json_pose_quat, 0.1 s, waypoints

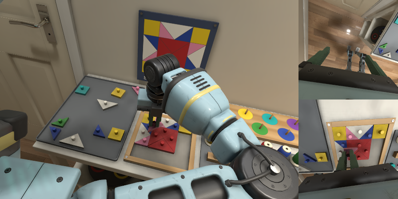R 445 -370 69, 0 1 -100, 8 -100 -1, 11. L 421 223 242, 0 0 -100, 0 -100 0, 110. Camera 29 -382 579, 71 6 -70, 14 -99 6
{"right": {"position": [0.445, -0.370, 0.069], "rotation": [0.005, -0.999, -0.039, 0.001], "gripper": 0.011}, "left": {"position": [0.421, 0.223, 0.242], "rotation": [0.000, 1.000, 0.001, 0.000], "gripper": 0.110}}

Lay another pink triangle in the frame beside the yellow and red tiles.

{"right": {"position": [0.447, -0.439, 0.065], "rotation": [0.009, -0.999, -0.039, 0.003], "gripper": 0.000}, "left": {"position": [0.421, 0.223, 0.241]}}
